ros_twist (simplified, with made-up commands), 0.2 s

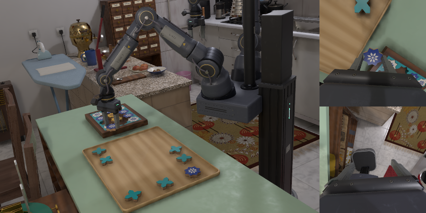R 397 -202 317, 0 0 -100, 0 -100 0, 110. L 393 536 74, 0 0 -100, 100 8 0, 56. Base. Camera -731 1443 694, 62 -69 -36, -77 -63 -11

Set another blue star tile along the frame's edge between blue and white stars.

right_twist: {linear: {x: 0.000, y: 0.000, z: 0.000}, angular: {x: 0.00, y: 0.00, z: 0.00}}
right_gripper: {position: 0.110}
left_twist: {linear: {x: 0.213, y: -0.107, z: 0.000}, angular: {x: -0.01, y: 0.00, z: -0.11}}
left_gripper: {position: 0.052}
cmd_vel: {linear: {x: 0.000, y: 0.000}, angular: {z: 0.00}}
